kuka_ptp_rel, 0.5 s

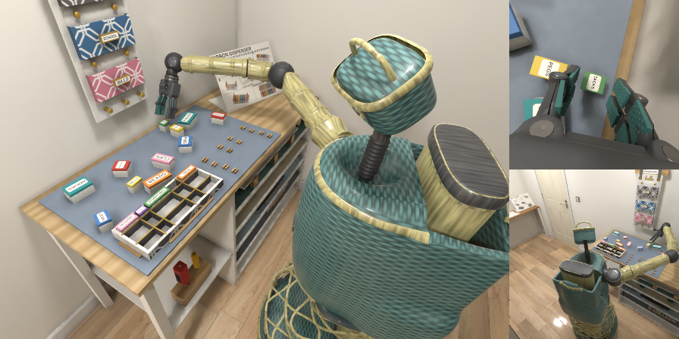R joints 108 55 74 70 124 78 -62, 889 -441 95, 13 45 -88, 96 -27 0, 54. Torso joints 436. Base. Camera 195 574 768, 18 -73 -66, -96 -27 3

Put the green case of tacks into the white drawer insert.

PTP_REL {A1 -0.53, A2 -0.28, A3 -0.09, A4 0.09, A5 -0.04, A6 -0.69, A7 0.06}
